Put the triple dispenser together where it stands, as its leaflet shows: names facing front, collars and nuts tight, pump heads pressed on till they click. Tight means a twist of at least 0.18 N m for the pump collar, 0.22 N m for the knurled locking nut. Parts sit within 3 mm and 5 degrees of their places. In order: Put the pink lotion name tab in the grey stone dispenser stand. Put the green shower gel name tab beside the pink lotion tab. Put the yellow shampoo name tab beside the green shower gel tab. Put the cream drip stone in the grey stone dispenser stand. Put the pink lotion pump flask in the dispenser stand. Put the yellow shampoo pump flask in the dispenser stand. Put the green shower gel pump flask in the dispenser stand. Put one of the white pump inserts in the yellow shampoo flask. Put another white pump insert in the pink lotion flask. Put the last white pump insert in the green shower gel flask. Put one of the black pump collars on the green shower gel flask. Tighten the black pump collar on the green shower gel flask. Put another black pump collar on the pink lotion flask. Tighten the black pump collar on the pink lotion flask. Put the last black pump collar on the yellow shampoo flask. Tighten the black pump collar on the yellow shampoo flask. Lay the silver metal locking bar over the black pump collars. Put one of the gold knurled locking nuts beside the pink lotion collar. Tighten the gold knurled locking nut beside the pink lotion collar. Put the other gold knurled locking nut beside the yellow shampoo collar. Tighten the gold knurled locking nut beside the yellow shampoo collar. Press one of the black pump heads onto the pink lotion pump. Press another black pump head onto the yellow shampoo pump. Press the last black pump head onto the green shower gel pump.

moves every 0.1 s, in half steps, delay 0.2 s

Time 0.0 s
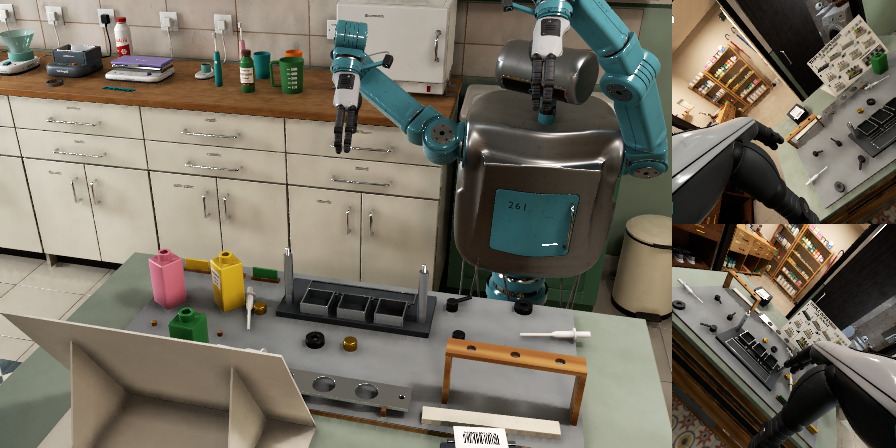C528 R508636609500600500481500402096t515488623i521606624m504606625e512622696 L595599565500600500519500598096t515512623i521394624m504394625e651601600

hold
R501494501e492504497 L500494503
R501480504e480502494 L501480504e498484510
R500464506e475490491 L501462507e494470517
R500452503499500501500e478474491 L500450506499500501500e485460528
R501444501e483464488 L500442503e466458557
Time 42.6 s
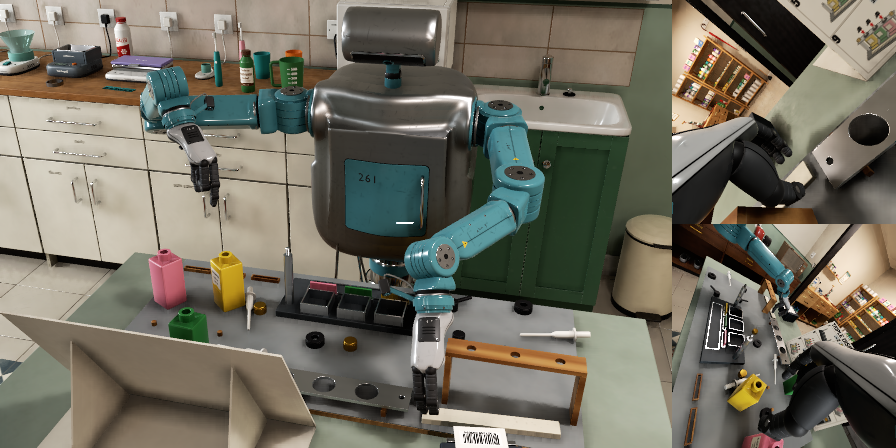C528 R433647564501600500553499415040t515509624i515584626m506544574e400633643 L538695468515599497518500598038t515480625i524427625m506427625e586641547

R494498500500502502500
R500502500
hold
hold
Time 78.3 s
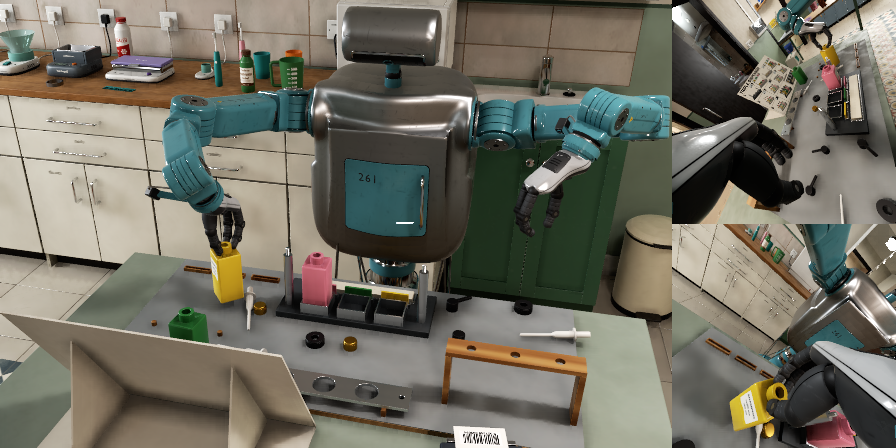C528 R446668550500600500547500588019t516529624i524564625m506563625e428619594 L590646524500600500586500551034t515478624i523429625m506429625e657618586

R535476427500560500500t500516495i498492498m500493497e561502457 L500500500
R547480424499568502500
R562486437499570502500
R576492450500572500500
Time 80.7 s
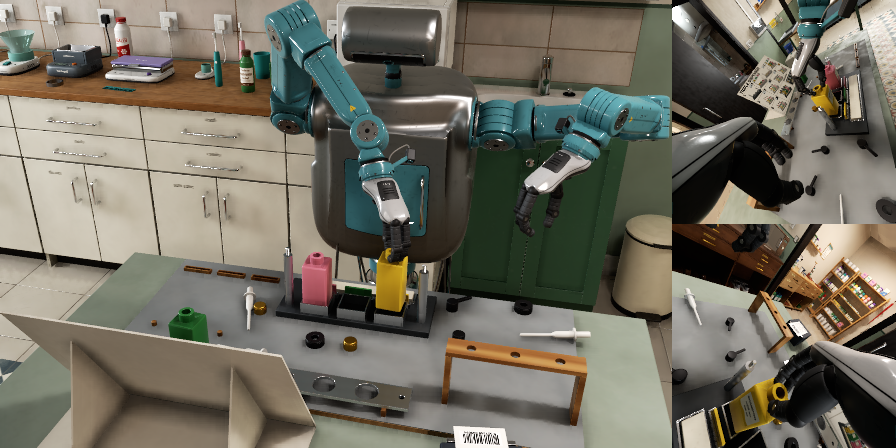C528 R528665534499600500527500404019t514529624i523564625m506563625e480577603 L590646524500600500586500551034t515478624i523429625m506429625e657619586

R503514503496498499500e515498502
R503516503e512502499
R500514502e505504497
Re501504498
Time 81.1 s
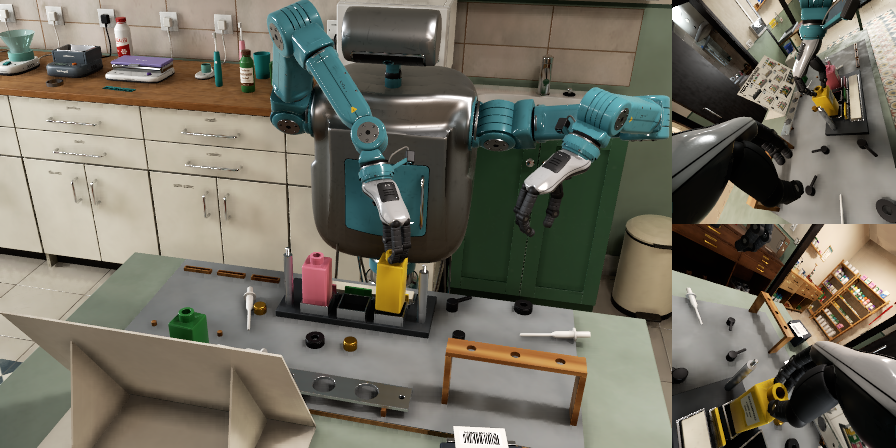C528 R528667535500600498528498404019t514529624i523564625m506563625e482577603 L590646524500600500586500551034t515478624i523429625m506429625e657619586

hold
hold
hold
R500500500500498500500e490502494
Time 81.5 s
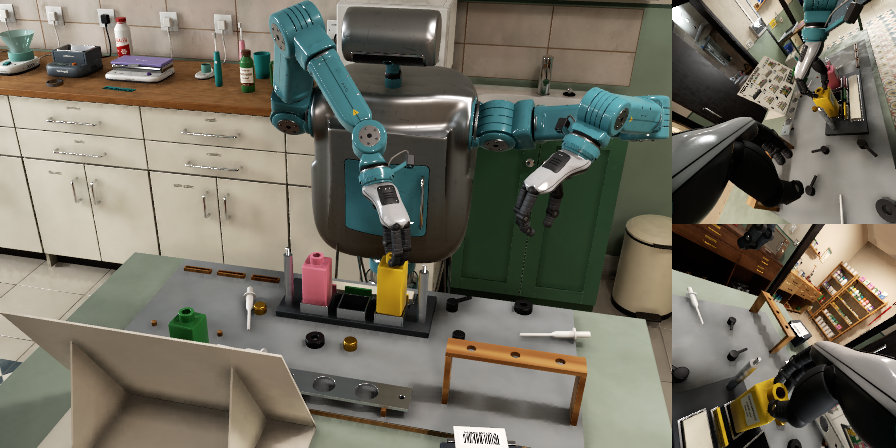C528 R528668535500600498528498404019t514529624i523564625m506563625e482577603 L590646524500600500586500551034t515478624i523429625m506429625e657619586

R500498500e481504490
R498498499502494500500e469510485
R498500499504492499500e463516483
R500504498504494499500
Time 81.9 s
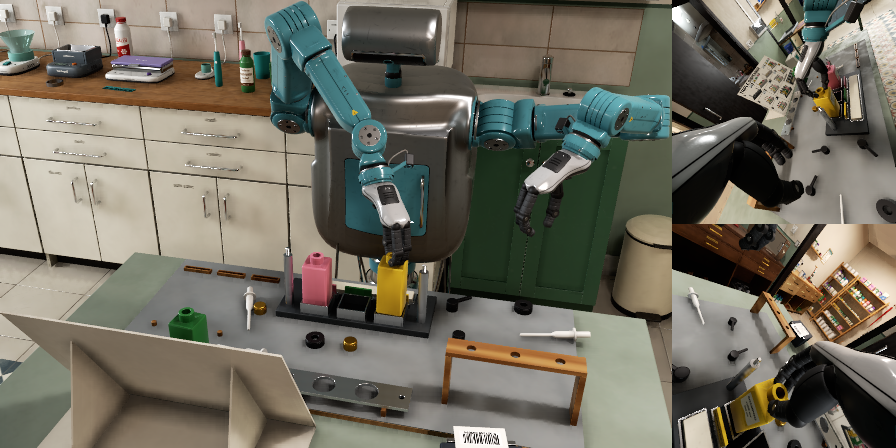C528 R528668535500600498531498405019t514529624i523564625m506563625e478578601 L590646524500600500586500551034t515478624i523429625m506429625e657618586

R500508500e484512487
hold
hold
hold
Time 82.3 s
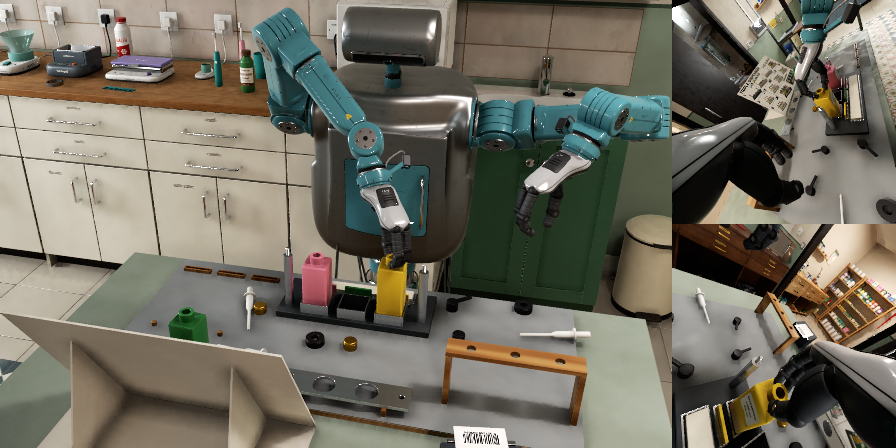C528 R528669535500600500533500406019t514529624i523564625m506563625e474580598 L590646524500600500586500551034t515478624i523429625m506429625e657619586

R500508500
R500518500e499510490
R500522500e495514487
R500520500e495512489
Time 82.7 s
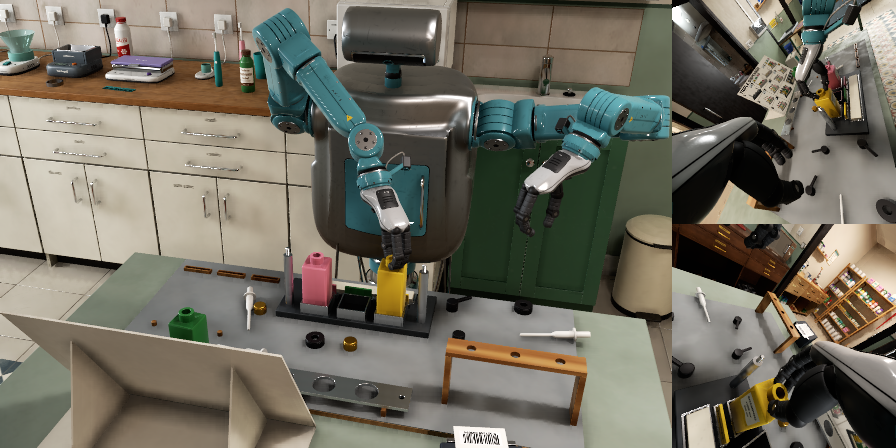C528 R528671535500600500533500406019t514529624i523564625m506563625e474581597 L590646524500600500586500551034t515478624i523429625m506429625e657619586

R500512500e498508492
Rt502516495i499492498
hold
R500502500
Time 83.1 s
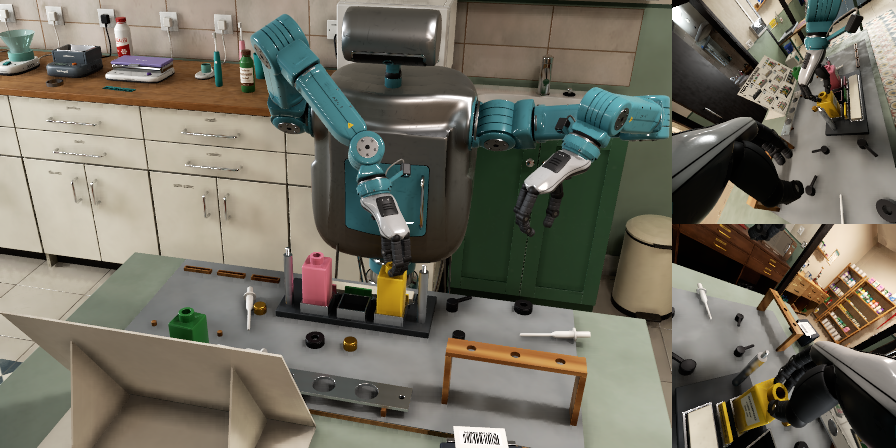C528 R528673535501600500533500406019t514529624i524564625m506563625e473583596 L590646524500600500586500551034t515478624i523429625m506429625e657619586

Rt501512496i499494498m500494498
R500504500t500504499i500498499m500498499
Rt500499500i500501500m500501500e492508494
R500504500t500499500i500502500
Rt500498500i500502500m500502500
R500500500t500498500i500503500m500503500e493504496
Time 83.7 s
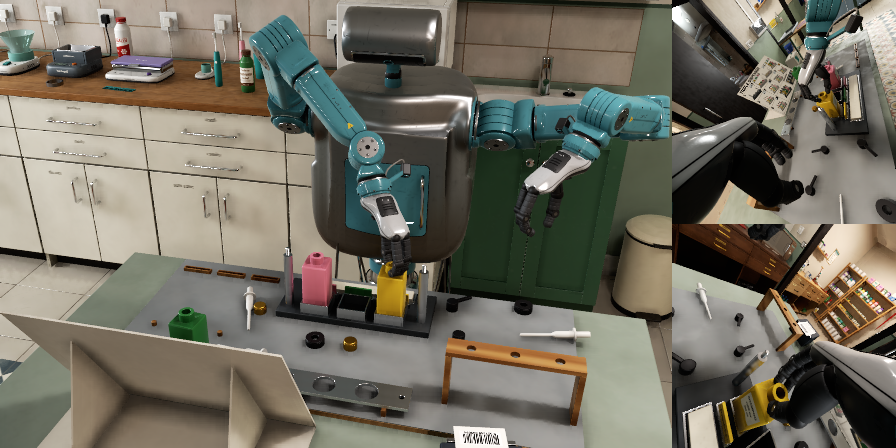C528 R528673535501600500533500406022t514528624i524565625m506565625e472584595 L590646524500600500586500551034t515478624i523429625m506429625e657619586

R500496500t500494500i500506500m500507500e486506495
R500486500t501490500i500509500m500510500e483504498
R500476500t501493500m500507500e478502502
R493468498e467504500
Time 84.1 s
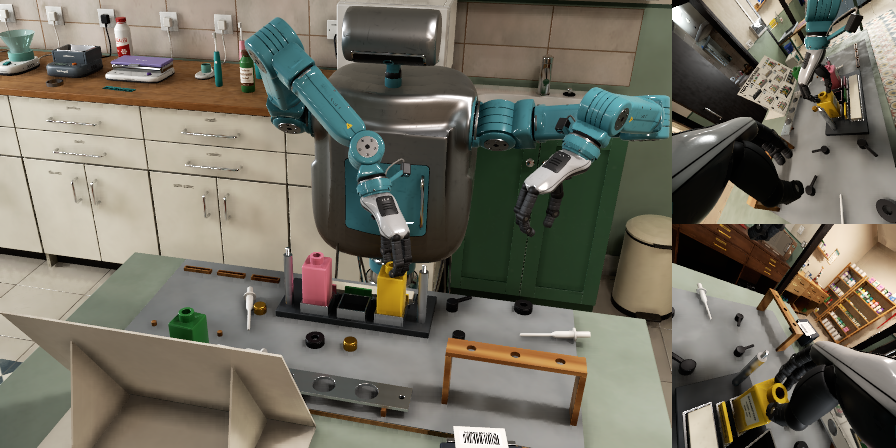C528 R528672535500600500533500406035t514522624i524571625m506572625e470585595 L590646524500600500586500551034t515478624i523429625m506429625e657619586

R482470494e456512497
R460478488t500500501e436524494
R437488479t500500501e419540492
R414498470500498500500e406552495
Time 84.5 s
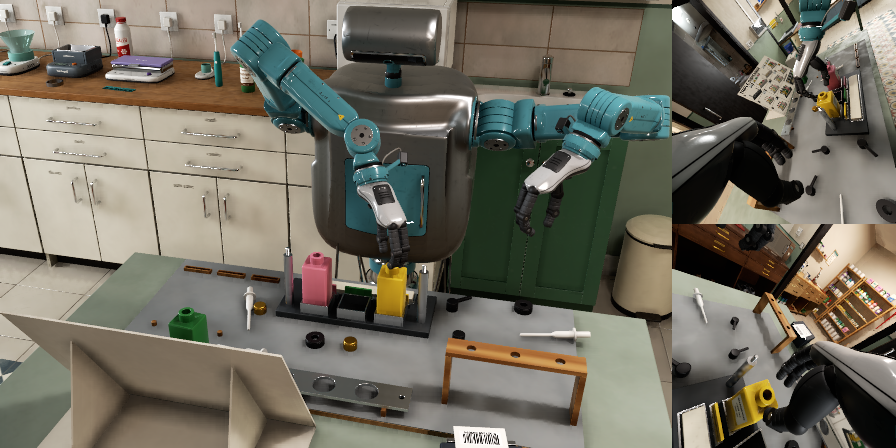C528 R524666534500600500533500406042t515518624i524575625m506575625e460587594 L590646524500600500586500551034t515478624i523429625m506429625e657619586

R398506464e410550504
R389508462e425540513
R389508462e435534519
R389508462500498502500e439536520
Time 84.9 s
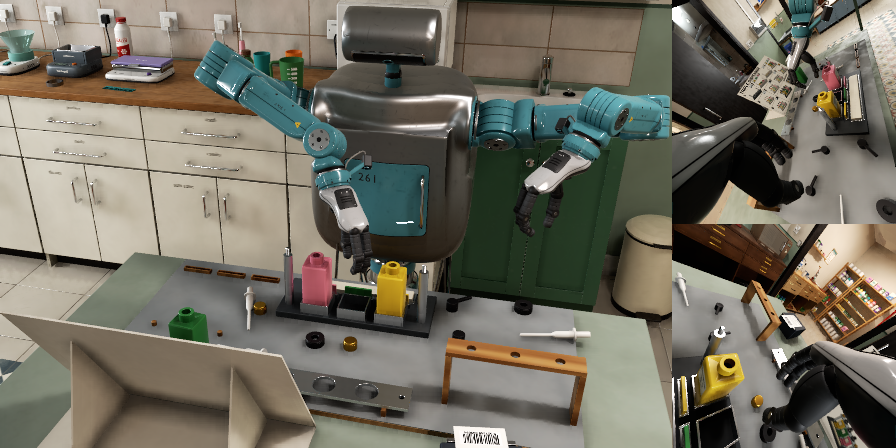C528 R503666526501600500534499406042t515518625i524575625m506575625e441597595 L590646524500600500586500551034t515478624i523429625m506429625e657619586

R389508460e447538518
R389508460e454538516
R389508462e460542512
R389508462500498500500e469542506
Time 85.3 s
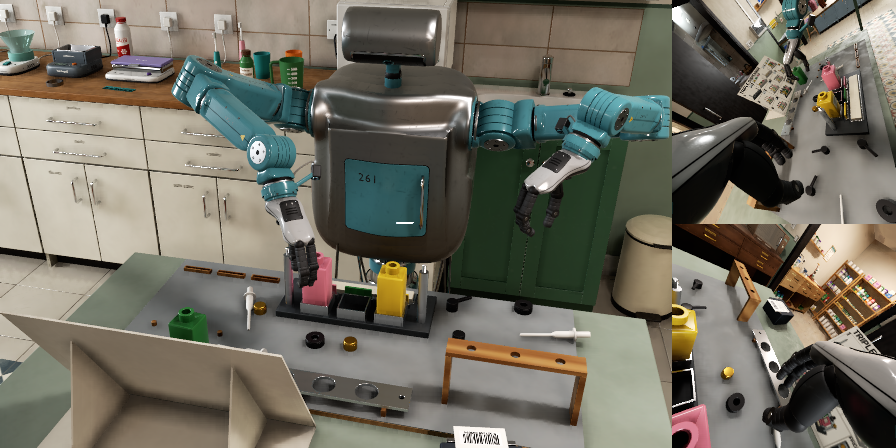C528 R479668517500600500535500406042t515518625i524575625m506575625e429605599 L590646524500600500586500551034t515478624i523429625m506429625e657619586

R387508463
R389508462
R391508462
R402506465499498502500
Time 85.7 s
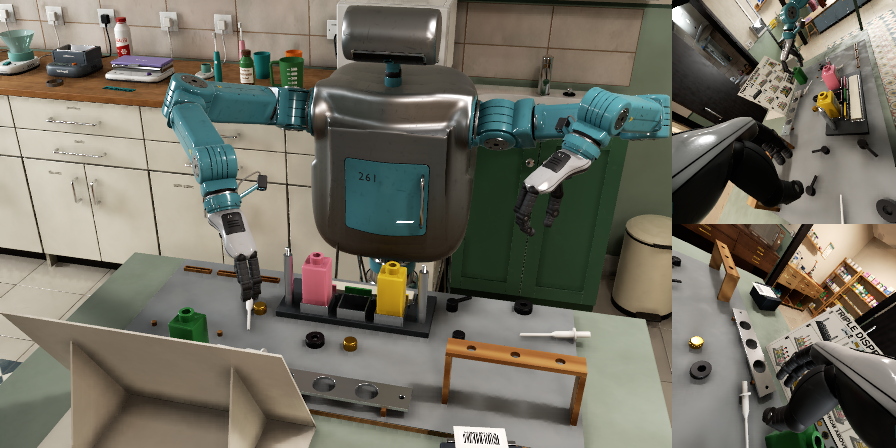C528 R455669509501600500536500407042t515518625i524575625m506575625e423615600 L590646524500600500586500551034t515478624i523429625m506429625e657618586

R418506471
R444504481
R466502488500500502500
R484500494
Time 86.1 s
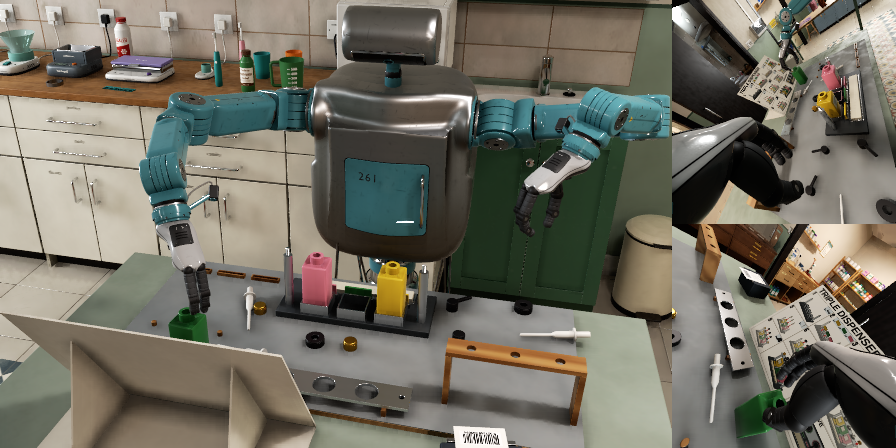C528 R437671503501600500536500407042t515518625i524575625m506575625e425622596 L590646524500600500586500551034t515478624i523429625m506429625e657618586

hold
hold
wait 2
R500510500500498500500
R500522498500494500500
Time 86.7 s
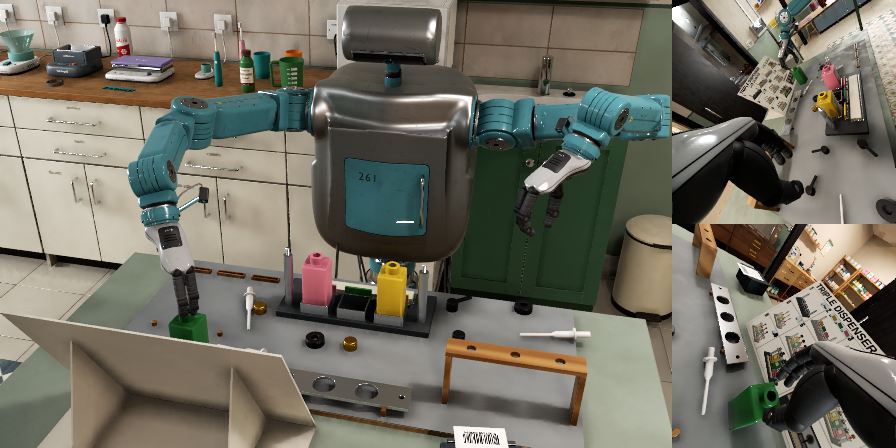C528 R435671502500600500536500407042t515518625i524575625m506575625e426623595 L590646524500600500586500551034t515478624i523429625m506429625e657618586

R501528498500492500500
R501526498498492500500
R500516500
hold
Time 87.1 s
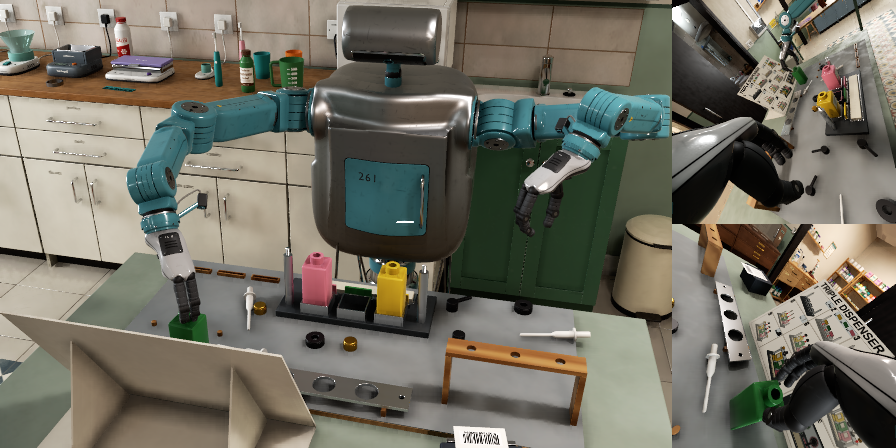C528 R436675502500600500540500409042t515518625i524575625m506575625e426626594 L590646524500600500586500551034t515478624i523429625m506429625e657618586

hold
hold
R500502500t500506500i500495500m501495500
Rt500512500i500490500m501489500
R502504500t500512500i500489500m500489500
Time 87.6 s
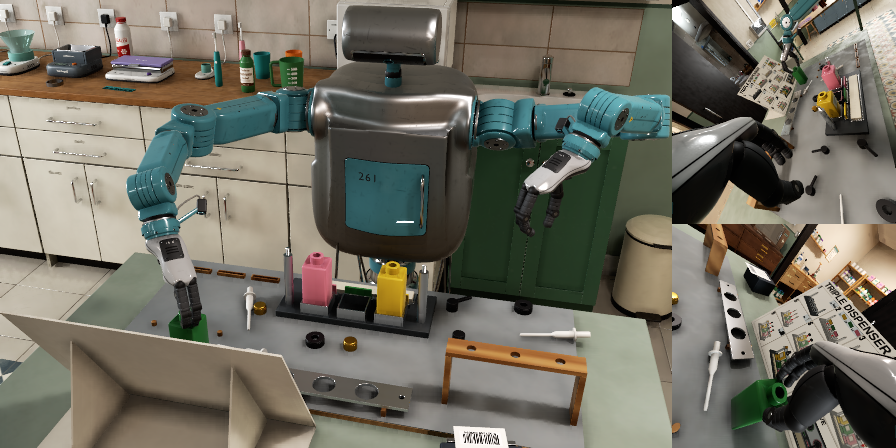C528 R435676502500600500541500409040t515519625i524574625m506574625e426627594 L590646524500600500586500551034t515478624i523429625m506429625e657618586

R501504498t500502499i500498500m500499500
Rt501506498i499498499m500498499
Rt501513497i499495499m500495498
Rt502519495i499492498m499491497
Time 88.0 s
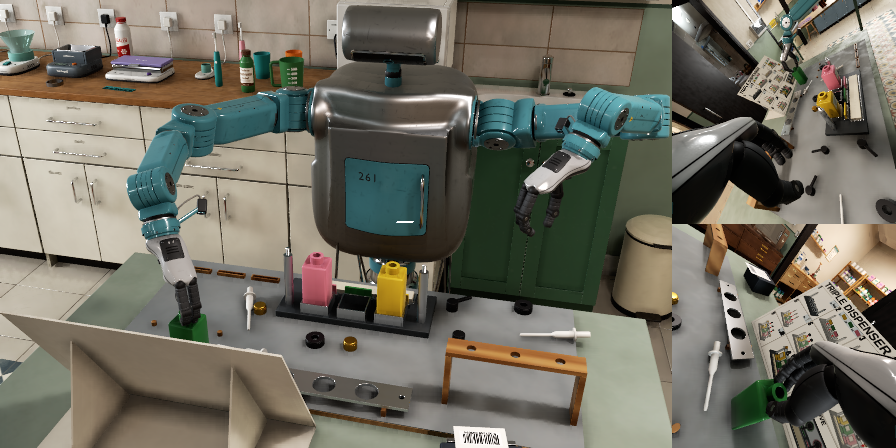C528 R436677502500600500542500409024t515527624i524566625m507566625e426627594 L590646524500600500586500551034t515478624i523429625m506429625e657618586

R500502500i499492498
R500496500i499492498
R506488499500502500500e500486502
R524474496500510498500e502470501
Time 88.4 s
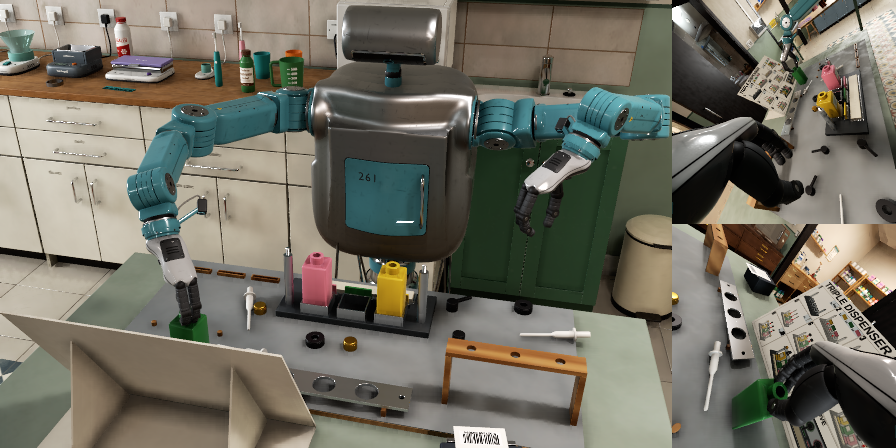C528 R436676502499600500542500409019t515531624i524565625m506564624e426627594 L590646524500600500586500551034t515478624i523429625m506429625e657618586

R546462494500520498500
R574456491500532500500
R598458489500542500500
R613460490500550500500
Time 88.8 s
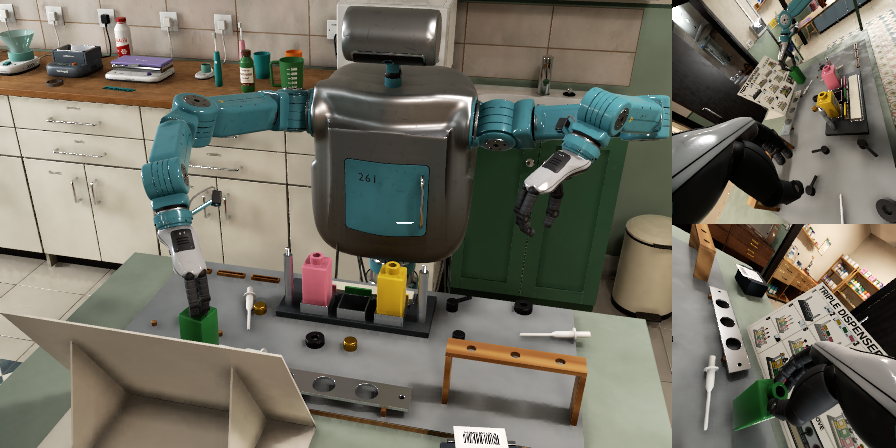C528 R445670501500600500528500404019t515531624i524565625m506564624e428618595 L590646524500600500586500551034t515478624i523429625m506429625e657619586

R618464494500554500500
R618472509500554500500
R618480524500554500500
R615488539500554500500e572470482
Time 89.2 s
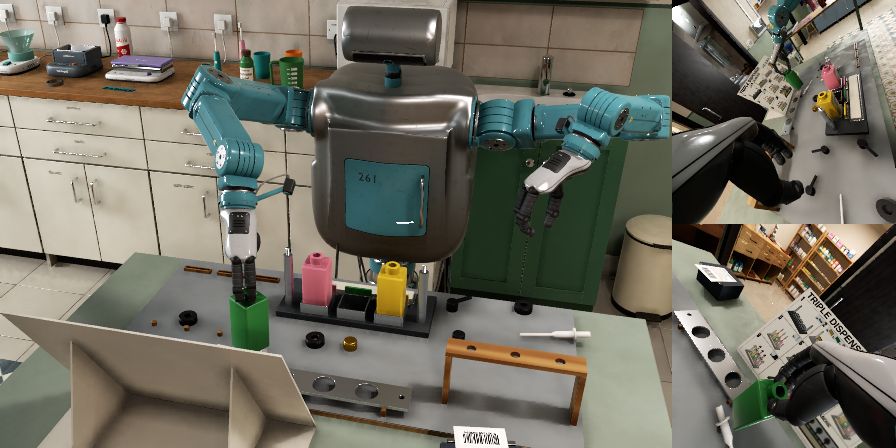C528 R470662501499600500491500400019t515531624i524565625m506564624e442603591 L590646524500600500586500551034t515478624i523429625m506429625e657619586

R614496551500554500500e561496478
R609500557500554498500e566502477
R605502562500554498500
R588506577502554500500
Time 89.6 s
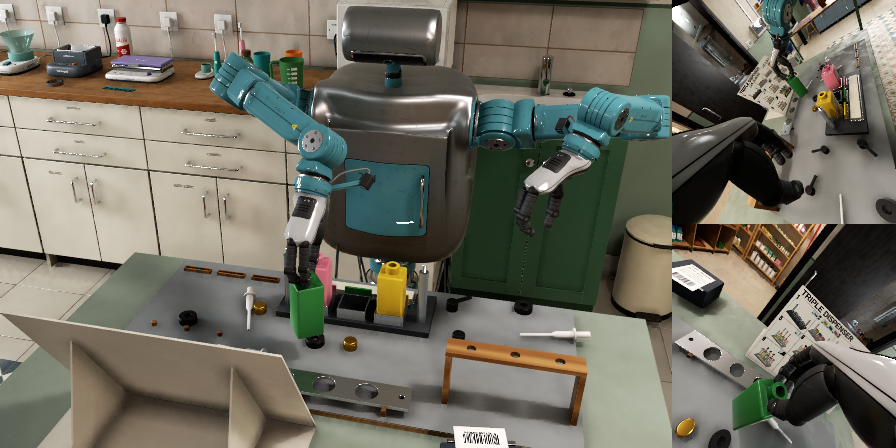C528 R494661511499600500453500412019t515531624i524565625m506564624e457599587 L590646524500600500586500551034t515478624i523429625m506429625e657619586

R567514590502552500500e551500491
R538518593502548500500e519518487
R520520588502542500500e501524487
R511516567502530500500e499520490
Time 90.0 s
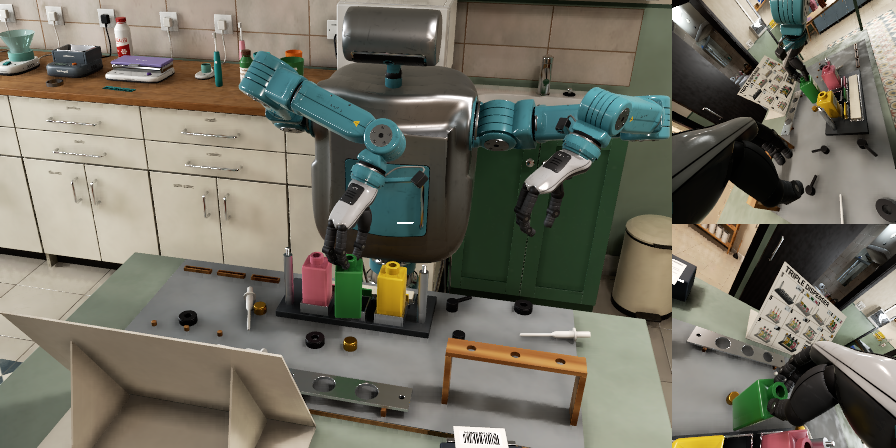C528 R509663529499600500423499436019t515531624i524565625m506564624e468599584 L590646524500600500586500551034t515478624i523429625m506429625e657619586

R505510542502518500500e498516492
R501506520502510500500e497512495
Rt500516495i499491497
R500500500
